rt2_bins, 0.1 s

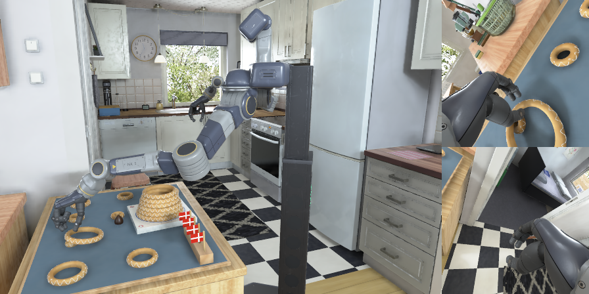R 457 -385 291, 1 0 -100, 98 20 1, 23, tips 15 28 124, 24 66 125, 6 65 125, -10 40 66, -22 39 59. L 583 505 53, 5 15 -99, -97 -21 -9, 23, tips 15 -28 125, 24 -66 125, 6 -66 125, -10 -40 66, -21 -39 60. Base. Camera -175 1310 547, 27 -94 -22, -96 -28 -1

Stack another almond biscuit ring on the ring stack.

0 128 128 128 128 128 128 195 128 128 128 128 128 128 128 128 128 128 128 128 128 128 128 128 128 125 128 128 128 194 128 128 128 128 128 128 128 128 128 128 128 128 128 128 128 128 128 128
